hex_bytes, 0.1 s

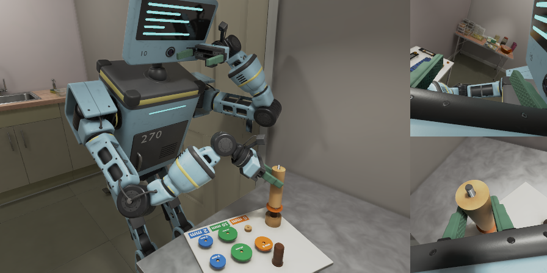R 221 404 680, 82 58 -5, -6 1 -100, 38. L -35 48 824, -59 14 -79, -80 -13 58, 110. Base. Camera 580, 0 35 94, 100 1 0

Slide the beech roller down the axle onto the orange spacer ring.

7EC80180C800800800B7F800800800800800800000800800800
